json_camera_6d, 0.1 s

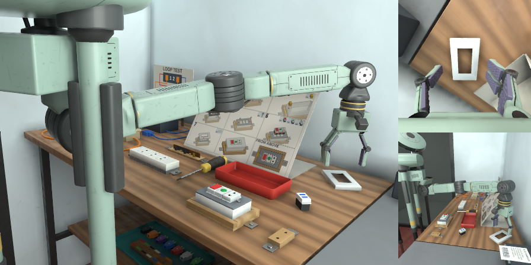R 411 81 976, -4 96 26, -100 -5 2, 92. Base. Camera 384, 4 -96 -27
{"arm": {"position": [0.411, 0.081, 0.976], "rotation": [-0.033, 0.263, -0.964, -0.999, -0.046, 0.022], "gripper": 0.092}, "base": [0.000, 0.000, 0.000]}

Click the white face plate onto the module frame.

{"arm": {"position": [0.410, 0.094, 0.980], "rotation": [-0.033, 0.263, -0.964, -0.999, -0.045, 0.022], "gripper": 0.092}, "base": [0.000, 0.000, 0.000]}
